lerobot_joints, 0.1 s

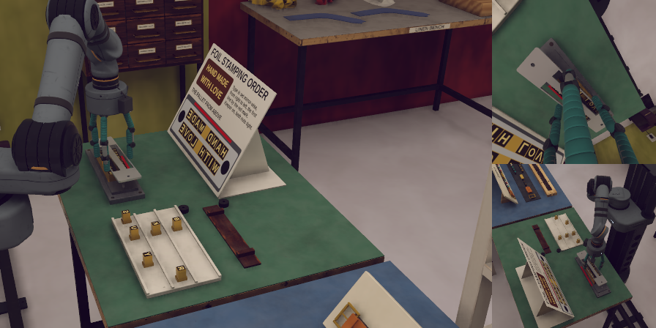R joints 26 -88 42 89 -15 58 133, 393 298 57, -1 -1 -100, -100 -6 1, 83. Torso joints 742. Base. Camera 80 -1230 853, 37 81 -47, 91 -40 2
{"j1.pos": 25.8, "j2.pos": -88.0, "j3.pos": 41.9, "j4.pos": 89.3, "j5.pos": -15.1, "j6.pos": 57.7, "j7.pos": 133.0, "grip.pos": 65, "t1.pos": 742.1, "forward.pos": 0.0, "left.pos": 0.0, "turn_left.pos": 0.0}

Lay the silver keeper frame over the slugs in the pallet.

{"j1.pos": 23.8, "j2.pos": -87.7, "j3.pos": 43.8, "j4.pos": 87.1, "j5.pos": -15.0, "j6.pos": 57.3, "j7.pos": 138.3, "grip.pos": 61, "t1.pos": 742.1, "forward.pos": 0.0, "left.pos": 0.1, "turn_left.pos": 0.0}
